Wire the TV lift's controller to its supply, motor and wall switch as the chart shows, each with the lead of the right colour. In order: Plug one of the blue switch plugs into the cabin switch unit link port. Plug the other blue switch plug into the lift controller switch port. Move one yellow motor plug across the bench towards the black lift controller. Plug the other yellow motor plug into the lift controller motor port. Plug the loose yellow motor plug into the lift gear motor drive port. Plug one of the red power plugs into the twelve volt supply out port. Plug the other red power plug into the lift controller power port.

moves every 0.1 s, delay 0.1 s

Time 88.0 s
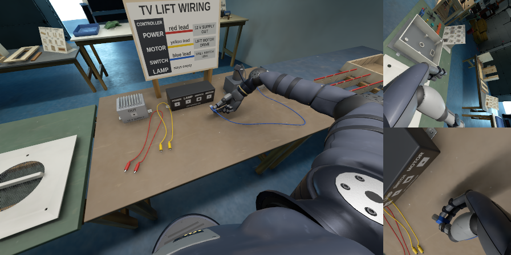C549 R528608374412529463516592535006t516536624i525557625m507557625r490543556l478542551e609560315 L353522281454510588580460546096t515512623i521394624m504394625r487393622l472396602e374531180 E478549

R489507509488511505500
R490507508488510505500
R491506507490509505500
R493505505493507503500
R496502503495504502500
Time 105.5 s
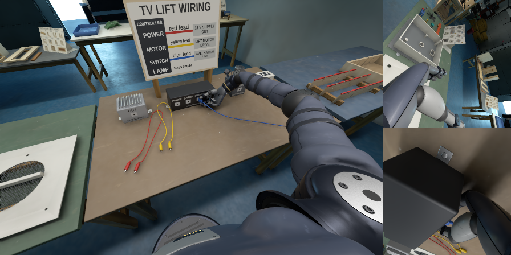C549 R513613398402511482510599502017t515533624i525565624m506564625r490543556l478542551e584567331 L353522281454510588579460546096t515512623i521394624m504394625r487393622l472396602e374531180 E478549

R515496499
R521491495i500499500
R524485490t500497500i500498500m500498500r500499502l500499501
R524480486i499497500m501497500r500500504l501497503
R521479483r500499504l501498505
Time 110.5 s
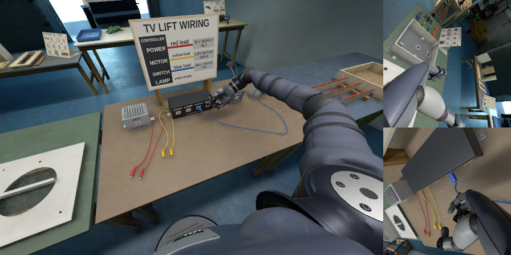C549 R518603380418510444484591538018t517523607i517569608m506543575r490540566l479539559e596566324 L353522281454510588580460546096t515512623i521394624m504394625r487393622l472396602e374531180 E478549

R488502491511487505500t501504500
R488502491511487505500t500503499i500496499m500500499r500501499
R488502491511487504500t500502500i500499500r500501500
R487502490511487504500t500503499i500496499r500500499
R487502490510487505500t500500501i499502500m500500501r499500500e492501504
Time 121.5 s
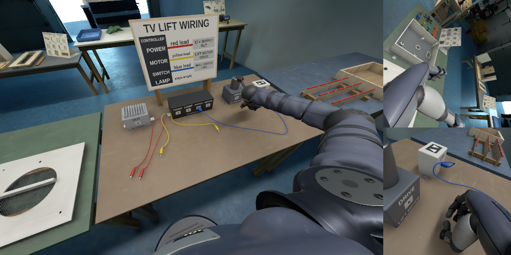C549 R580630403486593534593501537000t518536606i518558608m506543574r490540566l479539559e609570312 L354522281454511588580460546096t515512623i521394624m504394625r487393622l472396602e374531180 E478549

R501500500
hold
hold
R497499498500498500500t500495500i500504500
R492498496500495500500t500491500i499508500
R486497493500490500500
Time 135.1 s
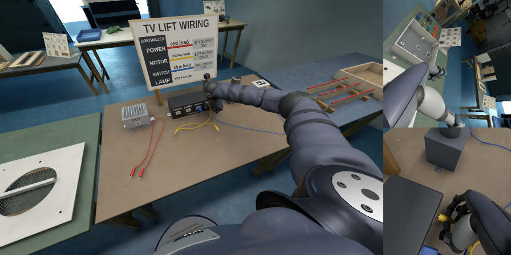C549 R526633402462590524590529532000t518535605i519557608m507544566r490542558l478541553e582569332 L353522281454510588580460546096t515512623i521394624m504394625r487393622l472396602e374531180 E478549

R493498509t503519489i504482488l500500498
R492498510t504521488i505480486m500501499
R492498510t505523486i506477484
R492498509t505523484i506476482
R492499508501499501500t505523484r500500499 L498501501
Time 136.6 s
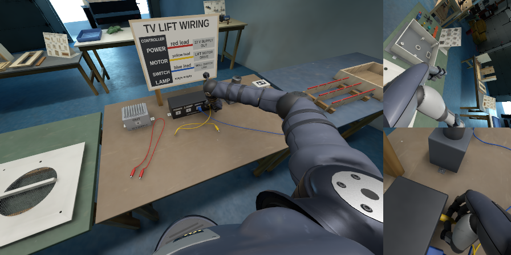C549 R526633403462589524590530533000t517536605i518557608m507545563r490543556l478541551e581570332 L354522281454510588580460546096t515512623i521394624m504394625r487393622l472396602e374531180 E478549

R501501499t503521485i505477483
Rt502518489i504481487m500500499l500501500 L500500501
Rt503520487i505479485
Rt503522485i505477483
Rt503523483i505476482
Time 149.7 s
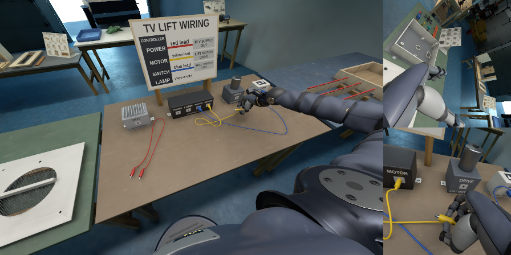C549 R566626389464593502507501600002t517534606i519557608m506544568r490541560l479540554e622558298 L354522281454510588580460546096t515512623i521394624m504394625r487393622l472396602e374531180 E478549

R508501507500519500500
R508502507500518500500
R508503507500518500500
R508503507500518500500
R508502508501518500500
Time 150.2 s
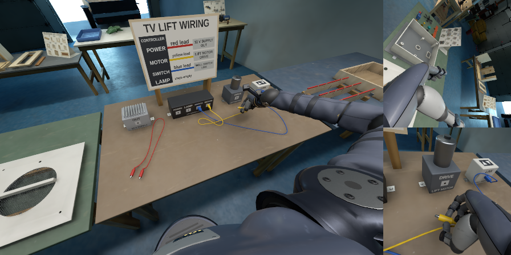C549 R571627393467593514541501591002t517534606i519557608m506544568r490541560l479540554e621559299 L354522281454510588580460546096t515512623i521394624m504394625r487393622l472396602e374531180 E478549

R508502508501518499500
R508503507500518499500e492503512
R507504507499518500500
R507503508500518500500
R507504508500518500500
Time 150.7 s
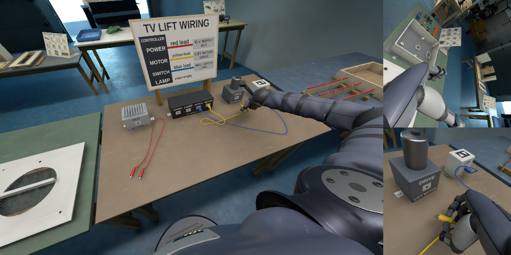C549 R576628398474593525570501571002t517534606i519557608m506544568r490541560l479540554e617561304 L354522281454510588580460546096t515512623i521394624m504394625r487393622l472396602e374531180 E478549

R508503508500518500500
R507504508500518499500
R506504507500517499500
R506503507500515500500
R504502505500511500500
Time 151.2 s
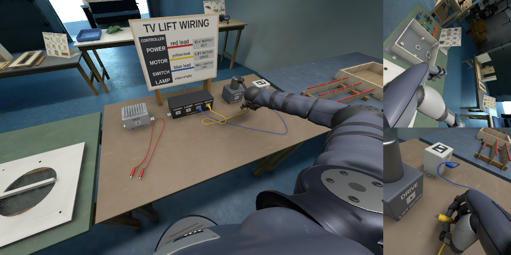C549 R580630402484593532590500544002t517534606i519557608m506544568r490541560l479540554e611566311 L354522281454511588579460546096t515512623i521394624m504394625r487393622l472396602e374531180 E478549

R503501503500506500500
R501500501500503500500
hold
R500500500
hold
hold
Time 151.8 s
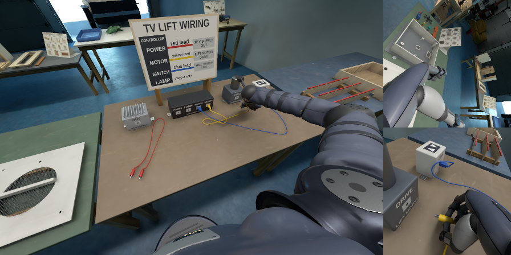C549 R581631404487593533593500536002t517534606i519557608m506544568r490541560l479540554e608567314 L354522281454510588580460546096t515512623i521394624m504394625r487393622l472396602e374531180 E478549

hold
R500500500
R498501504501500500500
R496502509502500501500
R494503516503501501500
R492504522505501502500
R491503523505501502500
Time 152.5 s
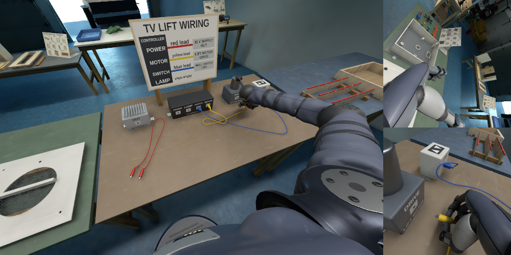C549 R579632409486592537594500535002t517534606i519557608m506544568r490541560l479540554e606569316 L354522281454510588580460546096t515512623i521394624m504394625r487393622l472396602e374531180 E478549

R492502520504501501500
R495501514
R497500508
R498500506
R498500505501500500500
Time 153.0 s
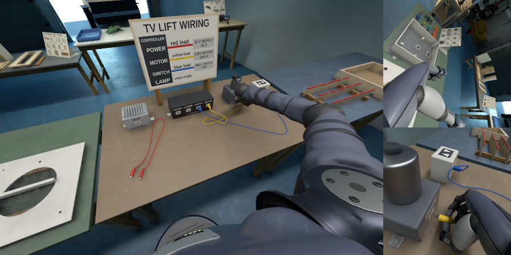C549 R576633418485590541594500535002t517534606i519557608m506544568r490541560l479540554e599572321 L354522281454510588580460546096t515512623i521394624m504394625r487393622l472396602e374531180 E478549

R498500504
R498500504
R498499504
R497499504
hold
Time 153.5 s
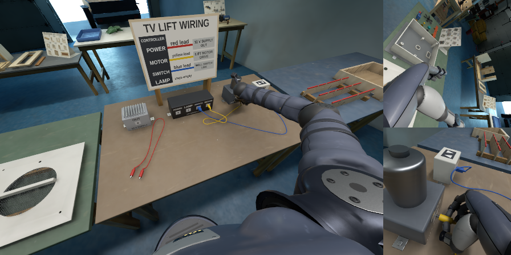C549 R575633420485590542594500534002t517534606i519557608m506544568r490541560l479540554e597573322 L354522281454510588580460546096t515512623i521394624m504394625r487393622l472396602e374531180 E478549

hold
hold
Rt502508496i501492496
Rt503516491i503484491
R498501502t504524484i505478484m500500499r500500499l500501499
R496501504t504525484i506477483m500500497r500501498l500501498
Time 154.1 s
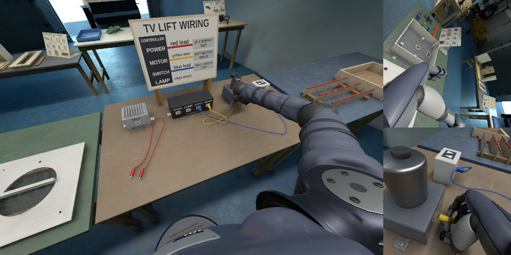C549 R575633421485590542594500534001t517535605i518557608m506544568r490541560l479540554e596573323 L354521281454510588580460546096t515512623i521394624m504394625r487393622l472396602e374531180 E478549

R494500506t504524485r500501497
R492499507m500500497l500501498
R491499508m500501498r499501498e492497506
R490499510
R489499510
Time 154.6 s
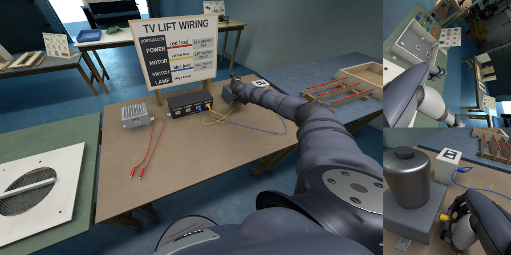C549 R574633422486590542594500534000t516536605i518557608m506545564r490543557l478542552e594573325 L354521281454510588580460546096t515512623i521394624m504394625r487393622l472396602e374531181 E478549

R488500510 L497501502
R489500508500498501500
R489500507
R489498507
R489496507
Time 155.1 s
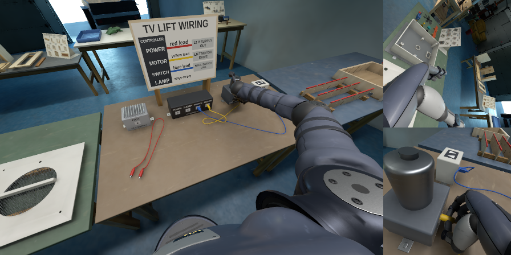C549 R573633424485590542594500533000t515537605i518557608m506545563r490543556l478542551e592573326 L353521281454510588580460546096t515512623i521394624m504394625r487393622l472396602e373532181 E478549

R489497507
R489498507
R493498503
R497499500
R499499499 L498502503
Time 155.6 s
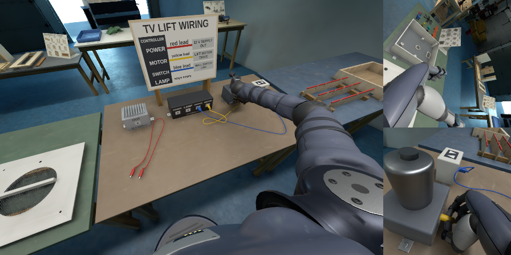C549 R573633423485590542594500534000t516537605i518557608m506545563r490543556l478542551e593573325 L353521281454510588580460546096t515512623i521394624m504394625r487393622l472396602e373532180 E478549

R499499498
R499499499
R500499499 L500500500
hold
L500500500
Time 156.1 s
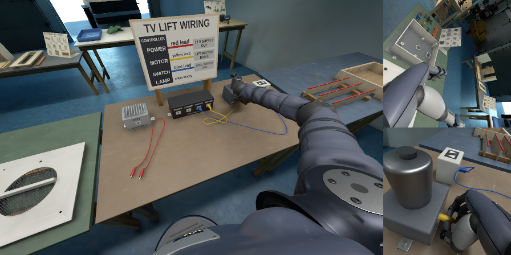C549 R574633422484590542594501535000t517536605i518557608m506545563r490543556l478542551e595573323 L353522281454510588580460546096t515512623i521394624m504394625r487393622l472396602e374531180 E478549

Rt503522486i505478484m500500499r500500499l500500499
Rt504523484i506476482
hold
R500500498t502518489i504481488
Rt500507497i501493497
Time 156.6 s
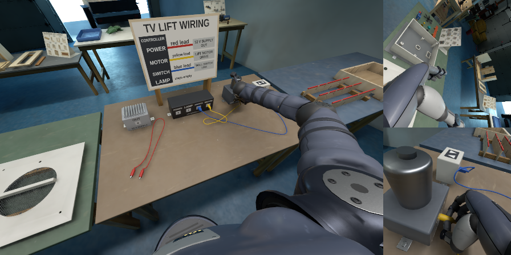C549 R574633422484590541594501535000t517536605i518557608m506545562r490543555l478542550e595573323 L354522282454511588579460546096t515512623i521394624m504394625r487393622l472396602e374531180 E478549

R499500499t500499500i500501500 L500500498
Rt500498500i500501500
Rt500497501i500502499
R501500499t500496501i500503499
R501497498t500491501i499509499m500499505r500497503l501498503
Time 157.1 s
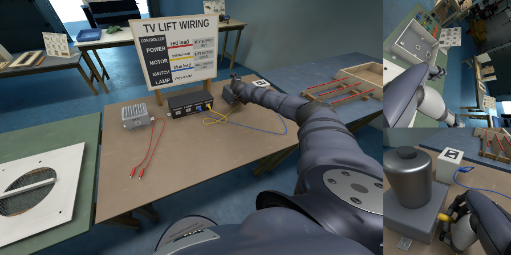C549 R574633422484590541594500535004t517533606i518560608m506545562r490543555l478542550e595573323 L354522281454510588580460546096t515512623i521394624m504394625r487393622l472396602e374531180 E478549

R503490494t500494500m500499506r500498506l501498505
R504482489t500498500i499503500m500500506r500499504l501499504
R506474484500499500500i500499500m500500506r500500506l501499506
R506469480m500500505
R500472477499496500500m500499504r500500504l501499503
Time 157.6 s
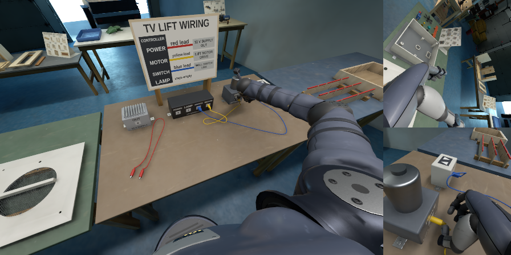C549 R576624416484590542593500536013t517527607i517567608m506544571r490540563l479539557e601570320 L354522281454510588580460546096t515512623i521394624m504394625r487393622l472396602e374531180 E478549

R492477477499492500500l500500501
R482485478500488499500r500500501
R474493479500484499500m500500501
R471497479500482500500e510491491
R470498479500482500500e509494491
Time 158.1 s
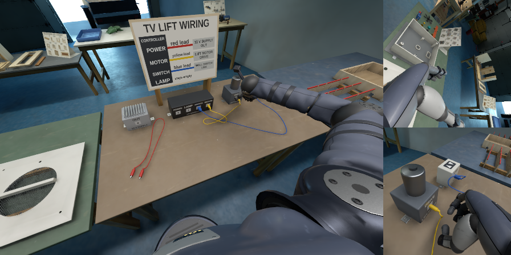C549 R567615403477590537584499555012t517528607i517567608m506543574r490540566l479539559e611564312 L354522281454510588580460546096t515512623i521394624m504394625r487393622l472396602e374531180 E478549

R469498479500482500500e506498493
R469498479500482499500e506496494
R469498479500481499500
R470499479500481500500
R470499479500482500500
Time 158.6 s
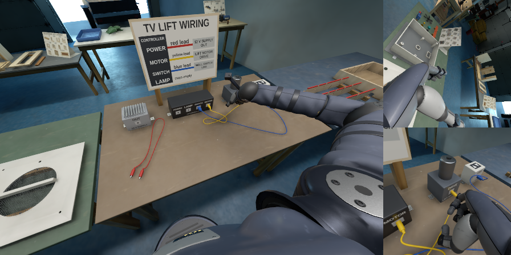C549 R550614391467590527560498580012t517528607i517567608m506543574r490540566l479539559e614561309 L354521281454511588579460546096t515512623i521394624m504394625r487393622l472396602e374531180 E478549

R469499479500482499500
R469499479499482499500
R468500479499482500500
R468500480500482500500
R471500481500483500500
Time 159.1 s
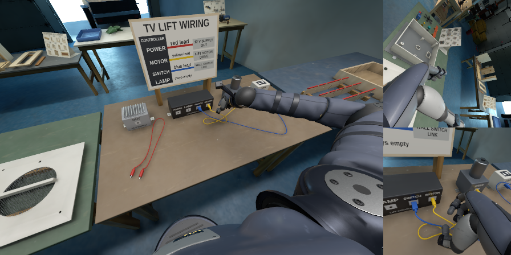C549 R532613379461591514529497596012t517528607i517567608m506543574r490540566l479539559e614562308 L354521281454510588579460546096t515512623i521394624m504394625r487393622l472396602e374531180 E478549

R483500488500489500500
R495500496
hold
hold
hold
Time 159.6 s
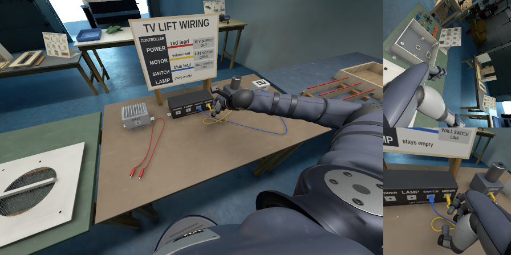C549 R526613375459591509516497599012t517528607i517567608m506543574r490540566l479539559e614563309 L354521281454510588580460546096t515512623i521394624m504394625r487393622l472396602e374531180 E478549

R487501491500492500500
R473501482500485499500
R467501479500482499500
R467501479500481499500e491501510 L499500500
R468502479500482500500e491501510
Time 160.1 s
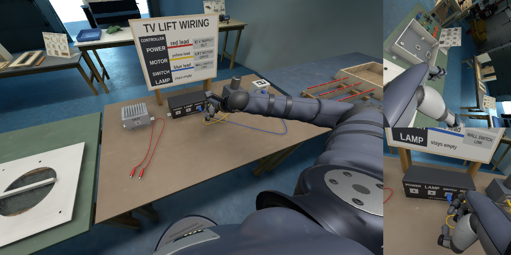C549 R514614367459591500494497600012t517528607i517567608m506543574r490540566l479539559e611564312 L354521281454510588579460546096t515512623i521394624m504394625r487393622l472396602e374531180 E478549

R469503479500482500500e488504511
R468504479500482499500e486505513
R468503480500482499500
R468504480500482500500
R468504479500482500500
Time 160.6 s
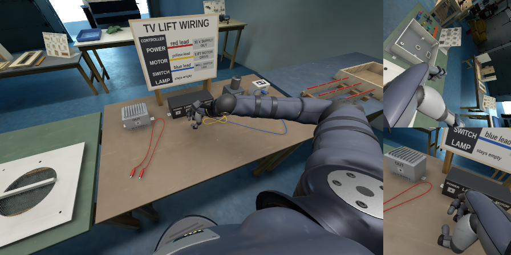C549 R497616355463592486460497591012t517528607i517567608m506543574r490540566l479539559e604566319 L353522281454510588579460546096t515512623i521394624m504394625r487393622l472396602e374531180 E478549

R468505479500482499500
R468505479501482499500
R468505479500482500500e476502515
R468506479500482500500e474501515
R468506479500482499500
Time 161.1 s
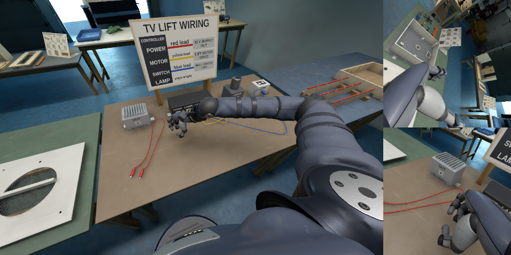C549 R479619343471592475430498572012t517528607i517567608m506543574r490540566l479539559e592569327 L353522281454510588579460546096t515512623i521394624m504394625r487393622l472396602e374531180 E478549

R468506478500482499500
R468506479500482500500
R468506479500482500500
R467507479500482500500
R467508478500482499500e461503509
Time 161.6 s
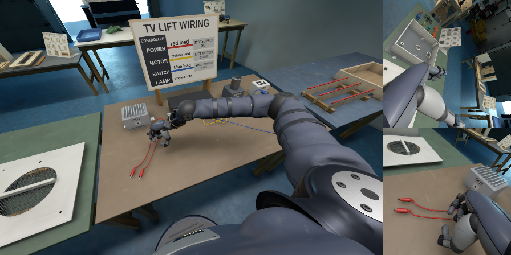C549 R461623330483593467410499543012t517528607i517567608m506543574r490540566l479539559e574571334 L353522281454510588579460546096t515512623i521394624m504394625r487393622l472396602e374531180 E478549

R468508478501482499500e460502507
R468507479501483500500
R470507480500484500500
R473506482500485500500
R481505487500489500500
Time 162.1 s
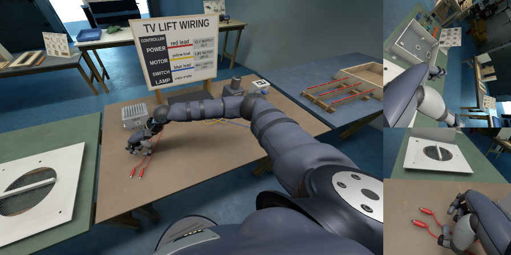C549 R444627319496593464401500511012t517528607i517567608m506543574r490540566l479539559e552574337 L353522281454511588579460546096t515512623i521394624m504394625r487393622l472396602e374531180 E478549

R488503492500494500500
R495501496500497500500
hold
hold
hold
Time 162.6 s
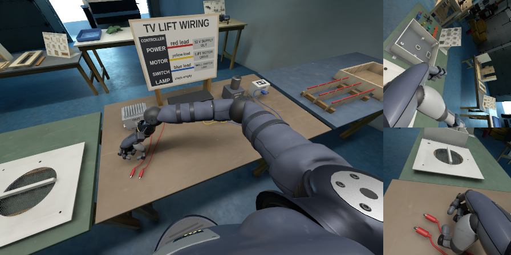C549 R440628315499593463400500502012t517528607i517567608m506543574r490540566l479539559e543577336 L353522281454510588580460546096t515512623i521394624m504394625r487393622l472396602e374531180 E478549

R499502495500501500500
R498506488500502500500
R496510479500503500500
R494513472500504500500
R493515469501505500500
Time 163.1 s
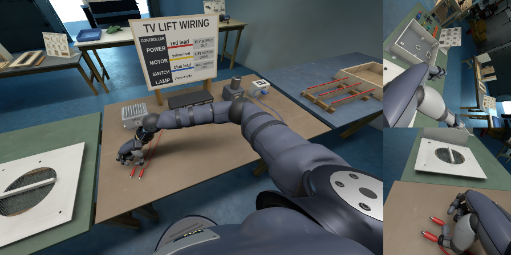C549 R438631309498593463400500506012t517528607i517567608m506543574r490540566l479539559e542578336 L353522281454510588580460546096t515512623i521394624m504394625r487393622l472396602e374531180 E478549

R493516470501505500500e489507496
R495516477500504500500e492508496
R497516485
R500514496500501500500
R501509505
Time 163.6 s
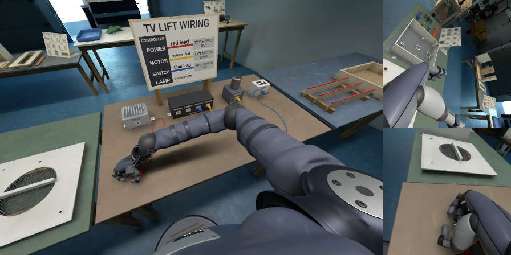C549 R435640296496593464401500512012t517528607i517567608m506543574r490540566l479539559e538582333 L353522281454510588579460546096t515512623i521394624m504394625r487393622l472396602e374531180 E478549

R502504512
R502501516
R502500519
R502500518
R502500514
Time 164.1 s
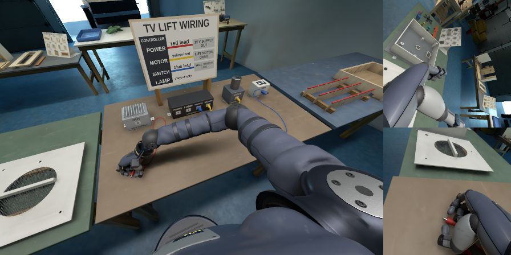C549 R436642304496593464401500513012t517528607i517567608m506543574r490540566l479539559e540583333 L353522281454510588579460546096t515512623i521394624m504394625r487393622l472396602e374531180 E478549

R502500508t500504500i500496500
R501501504t500505500i500495500
R500502501i501495500
R500502500i500495500
Ri500496500
